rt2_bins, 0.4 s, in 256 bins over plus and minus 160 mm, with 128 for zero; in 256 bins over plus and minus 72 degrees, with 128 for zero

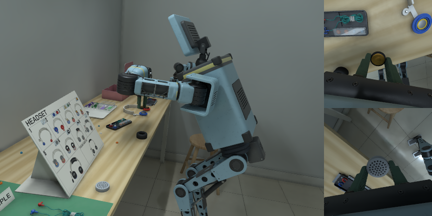R 432 -431 98, 1 1 -100, -94 33 0, 51. L 444 101 114, -1 1 -100, -33 -94 0, 35. Base. Camera -253 1421 586, 37 -88 -30, -90 -42 10

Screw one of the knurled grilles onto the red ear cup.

0 128 128 128 128 128 128 160 146 57 108 128 128 120 184 128 128 128
